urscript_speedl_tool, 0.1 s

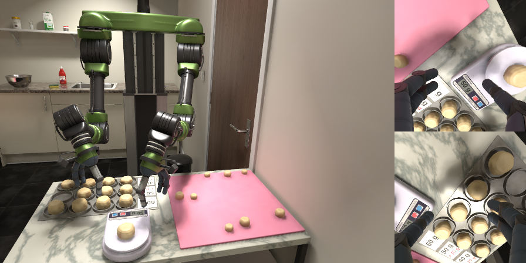R -348 456 735, 0 100 0, -82 -1 57, 87, tips 0 -53 146, 12 52 147, -12 52 147. L -124 457 692, 0 100 0, -50 0 -87, 72, tips 0 45 146, 12 -44 146, -12 -44 147. Base. Camera 563, 1 32 95, 100 -4 0

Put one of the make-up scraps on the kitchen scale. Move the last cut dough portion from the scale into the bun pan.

speedl(in_tool([0.035, -0.238, -0.002, 0.00, -0.03, -0.06]), a=5) # right
rq_move(78) # right
set_thumb([0.000, 0.000, 0.000]) # right
set_index([0.000, 0.000, 0.000]) # right
set_middle([0.000, 0.000, 0.000]) # right
speedl(in_tool([-0.004, -0.187, 0.003, -0.03, 0.02, 0.11]), a=5) # left
rq_move(109) # left
set_thumb([0.000, 0.000, 0.000]) # left
set_index([0.000, 0.000, 0.000]) # left
set_middle([0.000, 0.000, 0.000]) # left
set_base([0.000, 0.000, 0.00])
